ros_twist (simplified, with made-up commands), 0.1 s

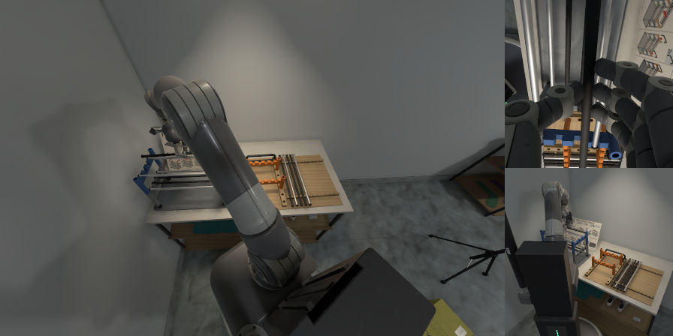R 692 49 322, 0 -1 -100, 87 -49 1, 7, tips 0 -17 175, 30 14 178, 0 14 178, -30 13 178. Base. Head -35 50. Camera 4 114 920, 52 -37 -77, -57 -82 0

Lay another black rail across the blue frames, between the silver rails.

twist: {linear: {x: 0.012, y: 0.026, z: -0.006}, angular: {x: 0.03, y: -0.04, z: -0.02}}
gripper: {position: 0.000}
thumb: {thumb_x: 0.000, thumb_y: 0.000, thumb_z: 0.000}
index: {index_x: 0.000, index_y: 0.000, index_z: 0.000}
middle: {middle_x: 0.000, middle_y: 0.000, middle_z: 0.000}
ring: {ring_x: 0.000, ring_y: 0.000, ring_z: 0.000}
cmd_vel: {linear: {x: 0.000, y: 0.000}, angular: {z: 0.00}}
head: {pan: 0.00, tilt: 0.00}
